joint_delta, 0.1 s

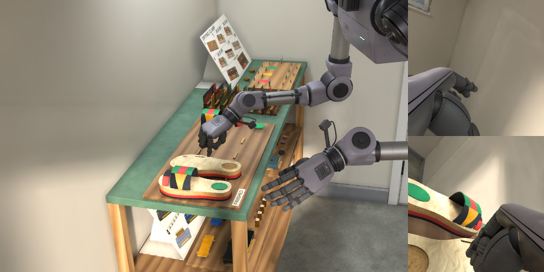R joints -5 1 96 27 -41 -47, 498 -226 89, 35 -3 -94, 81 51 29, 0, tips 21 44 80, 20 45 124, 5 43 75, -11 40 66, -27 38 60. L joints -36 16 127 -34 -29 113, 390 323 296, 76 -38 -53, -52 -84 -14, 96, tips 15 12 123, 26 -105 124, 5 -106 125, -16 -106 122, -40 -102 103. Torso joints 679. Base. Camera 658 1403 1010, -8 -88 -46, -99 12 -6

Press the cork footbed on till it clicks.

R505504469491554632500t500500500i500502501m500500500r500499501l500500500 B500500500
